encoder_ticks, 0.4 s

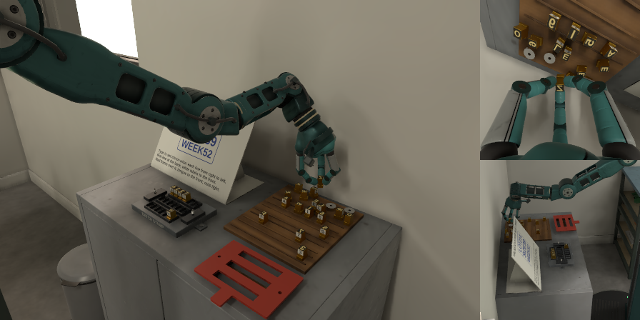R joints -12 51 45 -43 -85 -81, 695 46 988, 28 0 -96, -14 99 -4, 13, tips 0 -15 152, 14 8 153, -12 7 152. Torso joints 764. Base. Camera 89 -520 1426, 49 76 -43, 84 -54 0
1911,2631,2565,1556,1077,1123,13,0,-15,152,14,8,153,-12,7,152,764,0,0,2048

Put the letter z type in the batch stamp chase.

1898,2419,2970,1643,940,1318,0,0,-11,150,9,3,150,-9,5,150,764,0,0,2048
